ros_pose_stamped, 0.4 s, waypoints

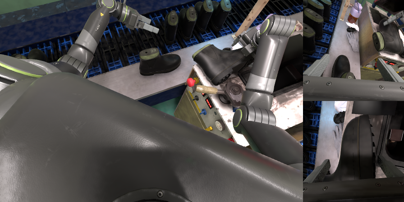R 668 -171 280, 35 0 -94, -50 -85 -18, 110. L 629 261 306, 43 -75 -50, -69 -63 35, 110. Camera 109 25 803, 33 15 -93, 41 -91 0
right_pose: {position: {x: 0.6679, y: -0.1705, z: 0.2800}, orientation: {x: -0.946, y: 0.272, z: -0.170, w: 0.048}}
right_gripper: {position: 0.1100}
left_pose: {position: {x: 0.6294, y: 0.2606, z: 0.3056}, orientation: {x: 0.825, y: -0.267, z: 0.370, w: 0.334}}
left_gripper: {position: 0.1100}

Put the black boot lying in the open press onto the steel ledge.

right_pose: {position: {x: 0.6729, y: -0.1725, z: 0.2391}, orientation: {x: -0.957, y: 0.283, z: 0.033, w: 0.048}}
left_pose: {position: {x: 0.6289, y: 0.2607, z: 0.3055}, orientation: {x: 0.825, y: -0.268, z: 0.370, w: 0.334}}
